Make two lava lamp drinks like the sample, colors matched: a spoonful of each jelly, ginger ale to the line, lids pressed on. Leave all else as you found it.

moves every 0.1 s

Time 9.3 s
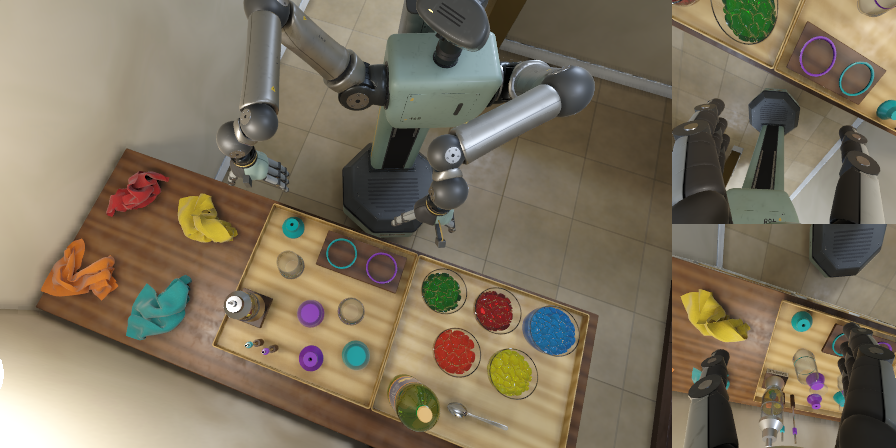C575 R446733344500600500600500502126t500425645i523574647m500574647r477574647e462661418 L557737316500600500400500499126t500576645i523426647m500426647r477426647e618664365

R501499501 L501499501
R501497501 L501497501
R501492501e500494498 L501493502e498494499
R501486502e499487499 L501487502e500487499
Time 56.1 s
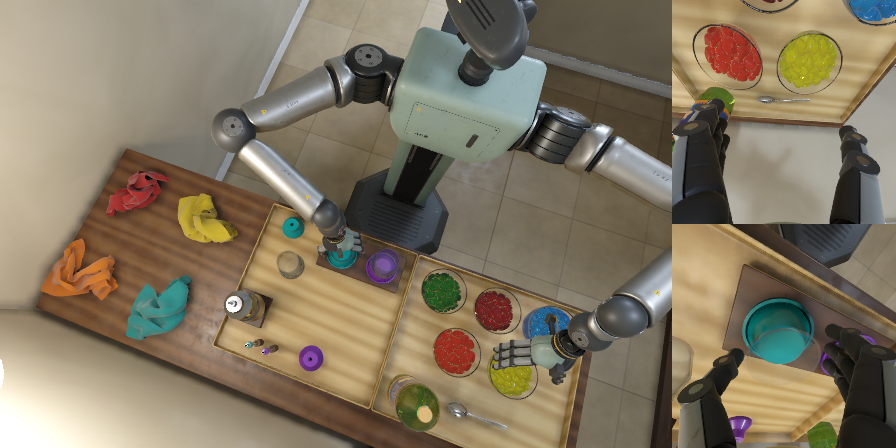C575 R503787306512598487598490518094t500443645i523554647m500555647r477554647e441685357 L617745222485591461593500464126t500576645i523426647m500426647r477426647e687671295

R488457497501498501500t500499500i500502500m500501500r500502500
R476454494502496503500
R464457491504494504500r500501500
R452467488504494504500
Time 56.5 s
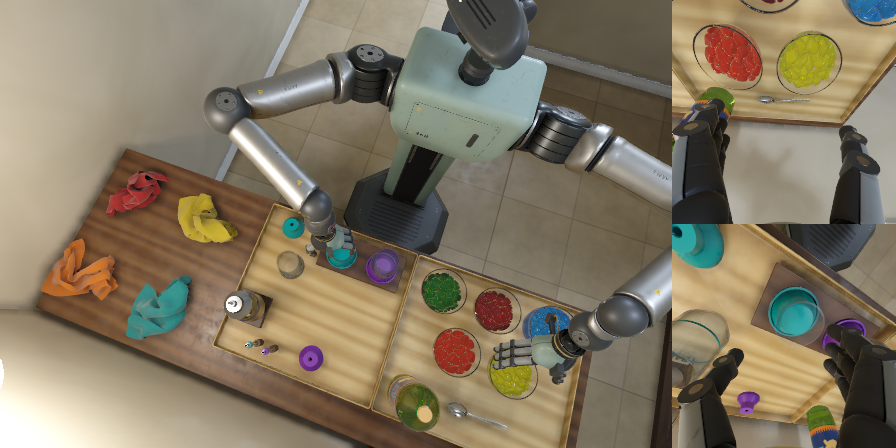C575 R493768303509599491597493523095t500443645i523556647m500556647r477556647e440674363 L618745222484591460593500464126t500576645i523426647m500426647r477426647e687671295

R445477485504494505500e500486507
R441481485504494505500e503486502
R444481486504494505500e506482498
R457483490503495504500e509481495
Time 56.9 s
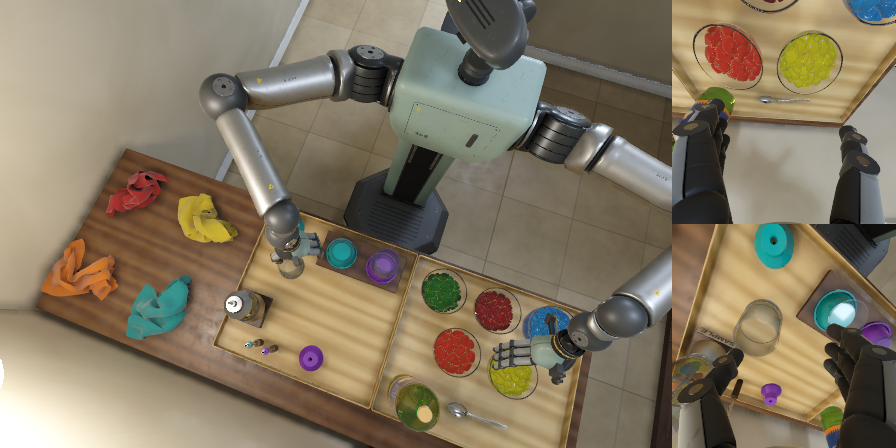C575 R468759298504600498595497532095t500442645i523556647m500556647r477556647e440667366 L617745222485591460593500464126t500576645i523426647m500426647r477426647e687671295

R472485493502496503500e508484495
R486491497
hold
R500500501500500501500
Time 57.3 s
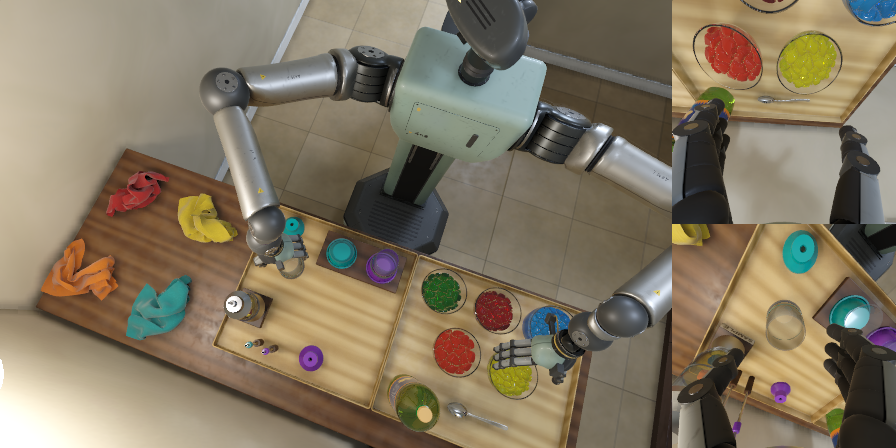C575 R460755296501600500594499535095t500442645i523556647m500556647r477556647e442663365 L617745222484591460593500464126t500576645i523426647m500426647r477426647e687671295

hold
Rt500502500m500499500r500499500
R501505501m500501500r500499500
R501512501t500507500i500498500m500498500r500497500
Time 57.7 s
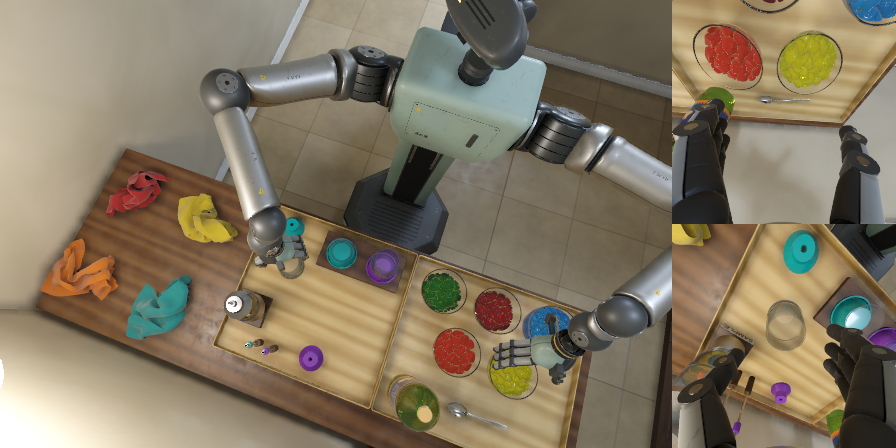C575 R461756295501600500594499535094t500443645i523556647m500555647r477555647e442664365 L617745222485591460593500464126t500576645i523426647m500426647r477426647e687671295

R502523501500500501500t500501500r500499500
R502530501t500502500i500499500m500499500r500499500
R502530501t500507500i500497500m500496500r500496500
R501526501499500501500t500501500i500498500m500498500r500497500
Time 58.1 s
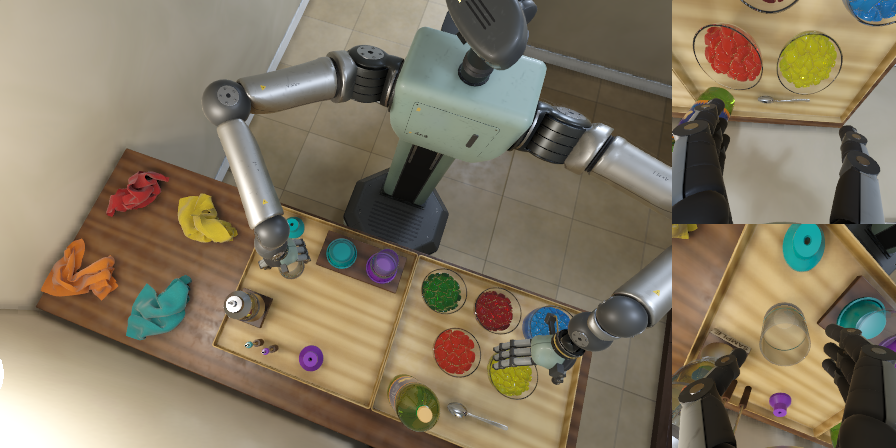C575 R461767295500600500594500535089t500447645i523554647m500554647r477553647e442669362 L617745222485591460593500464126t500576645i523426647m500426647r477426647e687671295

R500522502t500499500i500501500m500500499r500499500
R500518502t500504500i500497500m500497500r500497500
R500513501t500498500i500500499m500499500r500499500
R500509501t500499500
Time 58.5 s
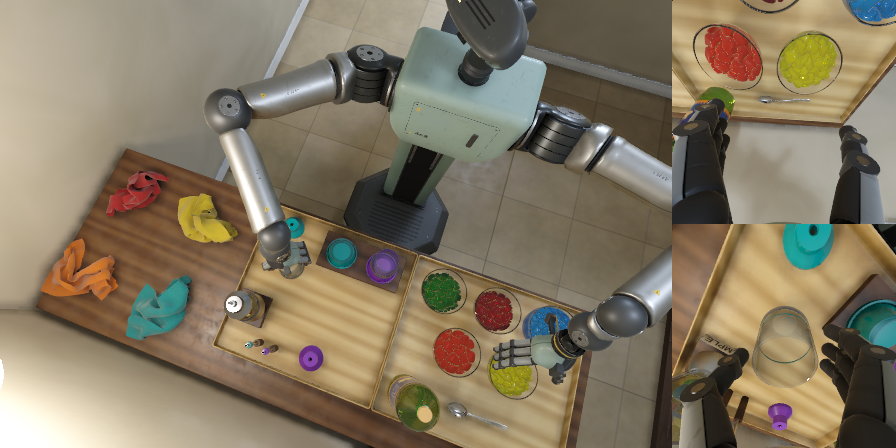C575 R461776295499600500594501535084t500449645i523552647m500551647r477550647e442673360 L617745222485591460593500464126t500576645i523426647m500426647r477426647e687671295

Ri500499500
R500500501
Rt500501500i500498500m500499500r500499500
Rt500504500i500495500m500495500r500495500
Rt500505500
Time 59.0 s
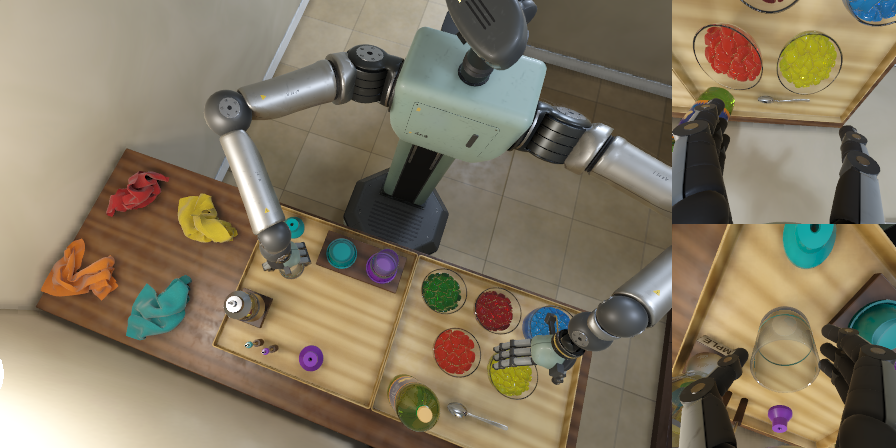C575 R461777295499600500594501535082t500449645i523549647m500549647r477548647e441674360 L617745222485591460593500464126t500576645i523426647m500426647r477426647e687671295

Ri500495500m500495500r500495500
Ri500495500m500495500r500495500
Ri500495500m500495500r500495500
Rt500502500i500495500m500495500r500495500
Rt500503500i500495500m500495500r500495500
Rt500504500i500495500m500495500r500495500
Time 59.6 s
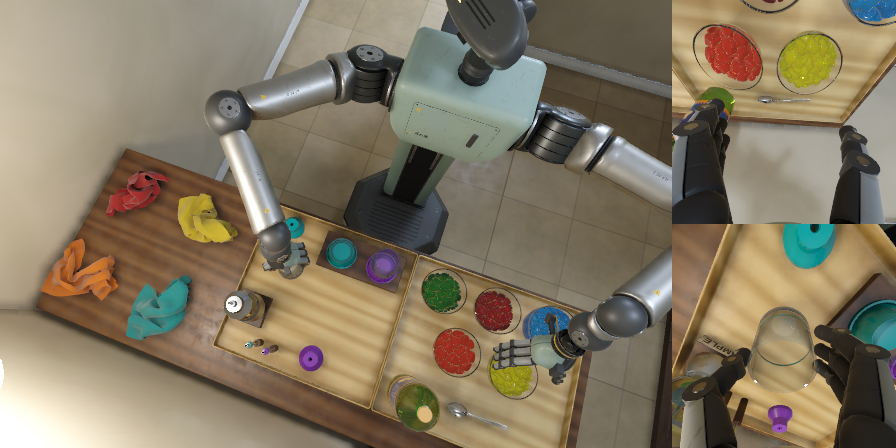C575 R461777295499600500594501535071t500453645i523542647m500542647r477541647e441674360 L617745222485591460593500464126t500576645i523426647m500426647r477426647e687671295

Rt500504500i500495500m500495500r500495500
Rt500499500i500495500m500500499r500495500
Ri500495500r500495500
Ri500495500r500495500
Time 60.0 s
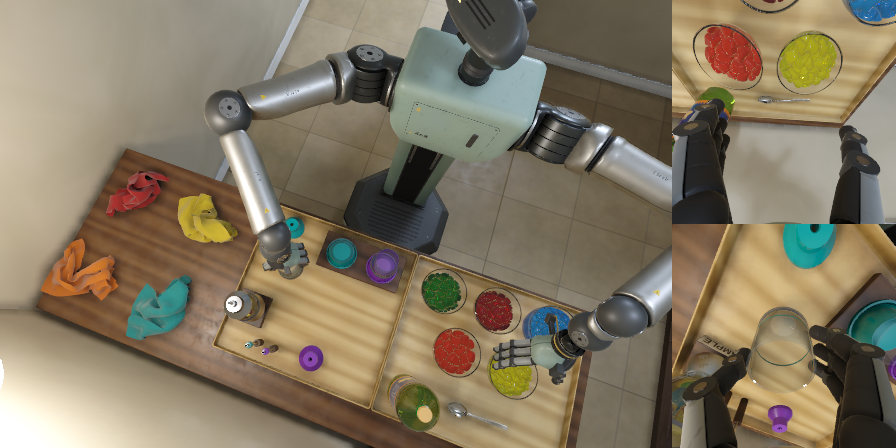C575 R461777295499600500594501535071t500452645i523535647m500541646r477535647e441674360 L617745222485591460593500464126t500576645i523426647m500426647r477426647e687671295

Ri500495500m500500501r500501500
Ri500495500m500500501r500501500
Ri500495500
Rt500504500i500499500m500498500r500498500
Rt500510499i500497499m500495499r500495499
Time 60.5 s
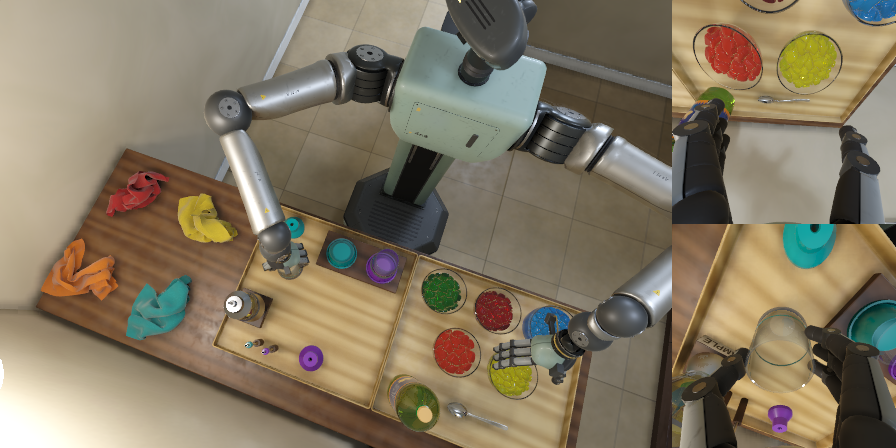C575 R461777295499600500594501535071t500452645i523532647m500541647r477536647e441674360 L617745222485591460593500464126t500576645i523426647m500426647r477426647e687671295

Rt500516498i500494498m500492499r500492498
Rt500517498i500492498r500491498
Rt500517498i500490498m500491499r500490498
Rr500490499
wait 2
R500493501
R501486501e502491500
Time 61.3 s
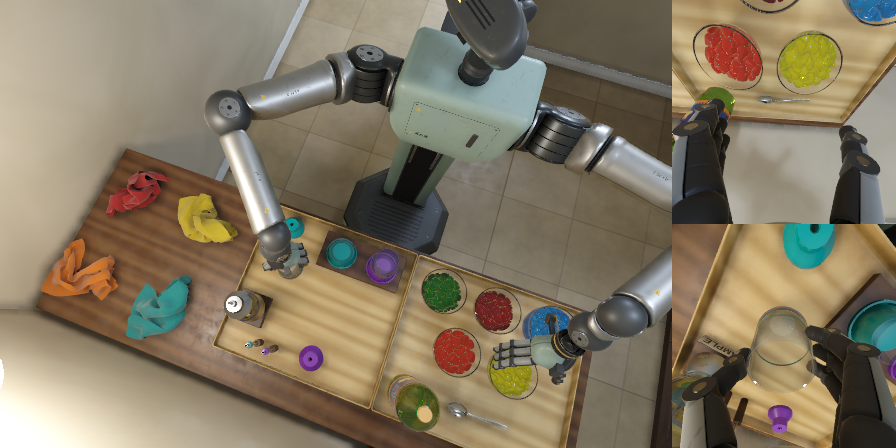C575 R461776295499600500594501535067t500455645i523532646m500539646r477534647e441674360 L617745222485591460593500464126t500576645i523426647m500426647r477426647e687671295

R504476502e503487501
R510468504500499500500e503484503
R522465507500497500500e504483503
R534467511500495500500e507482499
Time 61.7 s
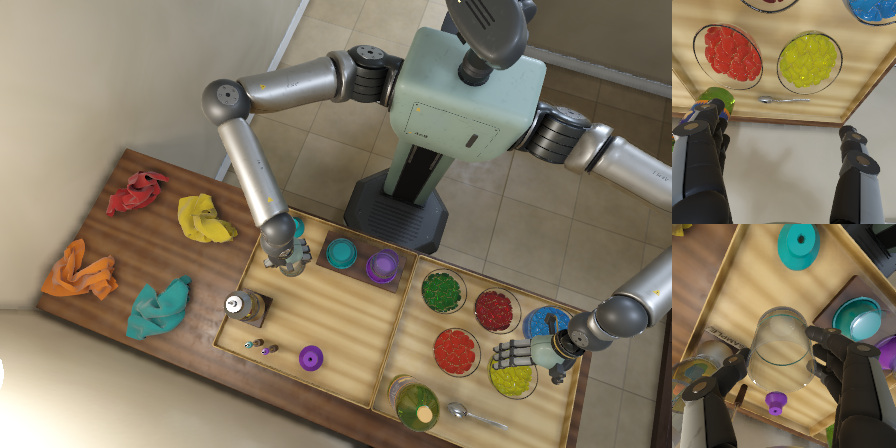C575 R466764296499600499593501537067t500455645i523532646m500539646r477534647e442667362 L617745222485591460593500464126t500576645i523426647m500426647r477426647e687671295

R545472514500494500500
R550478515501494500500
R553482516501494500500e516482486
R553484516500494500500e520476485
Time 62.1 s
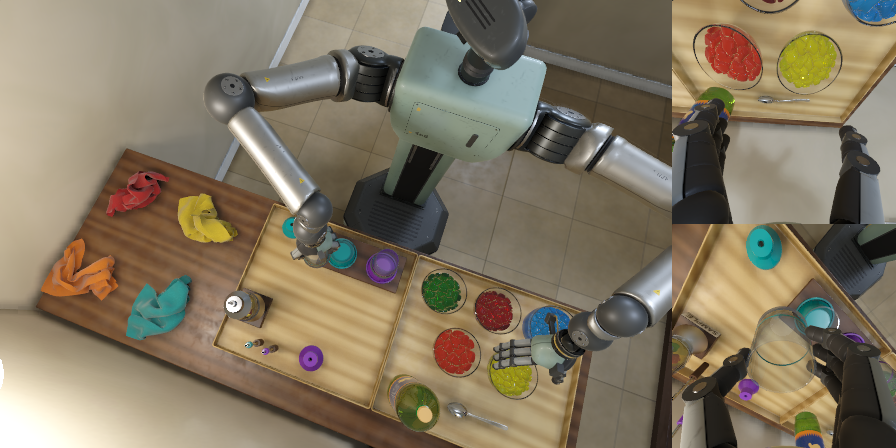C575 R487754302498600499589502545067t500455645i523532646m500539646r477534647e447659359 L617745222485591460593500464126t500576645i523426647m500426647r477426647e687671295

R546488515500495500500e519480486
R536494512500496500500
R520502507500497499500
R507507503
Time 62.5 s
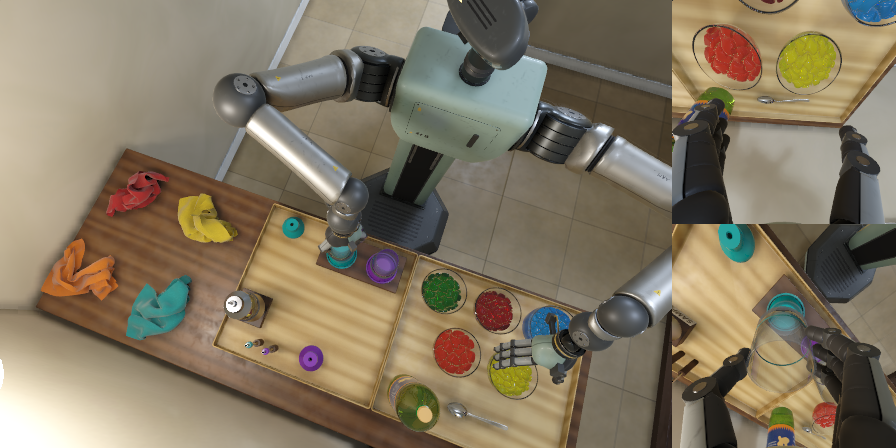C575 R502751306497600499586503550067t500455645i523532646m500539646r477534647e453654354 L618745222484591461593500464126t500576645i523426647m500426647r477426647e687671295

R500506502
hold
hold
R500499501
